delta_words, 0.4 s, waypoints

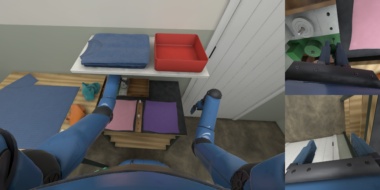R 421 772 392, 0 100 0, -100 0 5, 94. L -214 731 579, -18 98 8, -41 0 -91, 17. Head 3 54. Camera 794, 0 81 58, 100 0 0

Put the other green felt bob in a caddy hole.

R right 0 tipaway 0 L down 8 close 5 E501500
